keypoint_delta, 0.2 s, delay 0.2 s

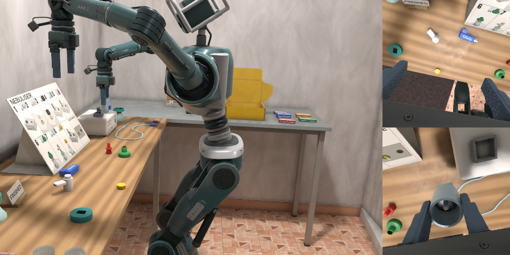R -379 341 1725, 0 100 0, 4 0 100, 41. L -385 147 1189, 0 100 0, 4 0 100, 110. Base. Camera 522, 1 25 97, 100 -4 0

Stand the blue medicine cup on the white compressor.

R452494580500500511500499491 L500500500 B500500500
